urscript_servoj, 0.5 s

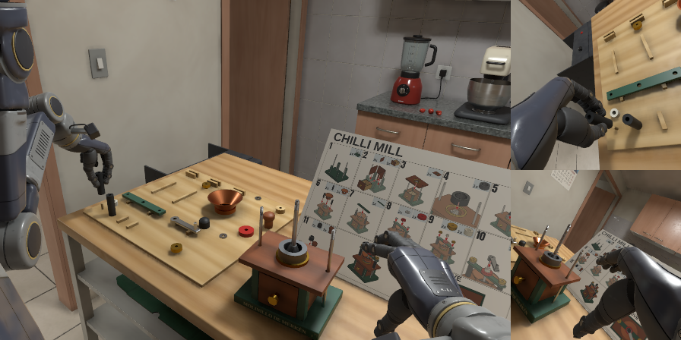R joints 37 51 -50 46 115 -81 -85, 580 -140 1034, 5 65 -75, 26 72 64, 96, tips 15 -12 123, 21 106 124, 4 106 125, -13 107 122, -28 104 102. L joints 78 -13 5 128 20 -82 -28, 190 464 974, 1 0 -100, -64 -77 -1, 9, tips 15 -33 124, 24 -56 125, 7 -59 125, -9 -40 58, -21 -40 52. Torso joints 703. Base. Camera 269 -473 1392, 31 86 -40, 94 -33 3
servoj([0.6378, 0.8920, -0.8758, 0.7991, 2.0075, -1.4073, -1.4852]) # right
rq_move(0) # right
set_thumb([0.015, -0.012, 0.123]) # right
set_index([0.021, 0.106, 0.124]) # right
set_middle([0.004, 0.106, 0.125]) # right
set_ring([-0.013, 0.107, 0.122]) # right
set_little([-0.028, 0.104, 0.102]) # right
servoj([1.3540, -0.2233, 0.0793, 2.2315, 0.3487, -1.4390, -0.4962]) # left
rq_move(231) # left
set_thumb([0.015, -0.033, 0.124]) # left
set_index([0.024, -0.056, 0.125]) # left
set_middle([0.007, -0.059, 0.125]) # left
set_ring([-0.009, -0.040, 0.058]) # left
set_little([-0.021, -0.040, 0.052]) # left
set_torso([0.703])
set_base([0.000, 0.000, 0.0000])

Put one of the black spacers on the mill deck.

servoj([0.6373, 0.8915, -0.8759, 0.7980, 2.0075, -1.4071, -1.4865]) # right
servoj([1.2162, -0.2829, -0.2006, 2.4602, 0.0909, -1.5533, -0.2102]) # left
rq_move(255) # left
set_thumb([0.016, -0.047, 0.120]) # left
set_index([0.022, -0.050, 0.123]) # left
set_middle([0.006, -0.053, 0.123]) # left
set_ring([-0.010, -0.042, 0.056]) # left
set_little([-0.021, -0.041, 0.051]) # left
set_base([0.000, 0.000, -0.0001])
